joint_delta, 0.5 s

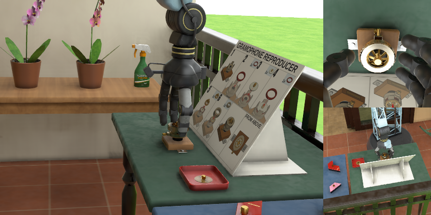R joints 52 46 28 107 -36 36 -78, 603 -330 66, -1 0 -100, 24 97 0, 69, tips 0 -48 176, 30 45 178, 0 45 178, -30 44 178. Torso joints 480. Camera -1 -1462 453, 42 87 -26, 90 -42 5

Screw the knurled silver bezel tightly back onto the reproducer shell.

R586544621498368556036499t500500500i500500500m500500500r500500500
